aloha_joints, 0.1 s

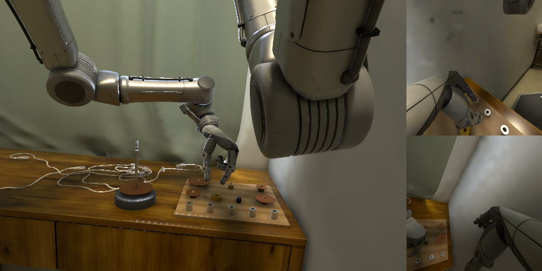R joints 34 -9 -33 113 -15 -115 35, 563 13 370, 0 0 -100, 100 0 0, 104, tips 9 -10 133, 25 112 135, 7 113 135, -11 113 131. L joints 24 31 -31 88 80 -77 -37, 523 158 93, -37 -13 -92, -29 96 -2, 15, tips 15 -29 134, 16 -72 136, 7 -47 80, -10 -43 71. Torso joints 888. Camera 26 -244 323, 72 67 -18, 68 -73 7
[0.423, 0.545, -0.541, 1.539, 1.392, -1.346, -0.652, 0.14, 0.015, -0.029, 0.134, 0.016, -0.072, 0.136, 0.007, -0.047, 0.080, -0.010, -0.043, 0.071, 0.586, -0.163, -0.570, 1.974, -0.259, -2.014, 0.619, 1.00, 0.009, -0.010, 0.133, 0.025, 0.112, 0.135, 0.007, 0.113, 0.135, -0.011, 0.113, 0.131, 0.888]

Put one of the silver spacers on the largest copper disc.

[0.427, 0.511, -0.559, 1.460, 1.372, -1.308, -0.711, 0.14, 0.015, -0.029, 0.134, 0.016, -0.073, 0.136, 0.007, -0.047, 0.081, -0.011, -0.043, 0.071, 0.586, -0.164, -0.572, 1.974, -0.259, -2.015, 0.620, 1.00, 0.009, -0.010, 0.133, 0.025, 0.112, 0.135, 0.007, 0.113, 0.135, -0.011, 0.113, 0.131, 0.888]
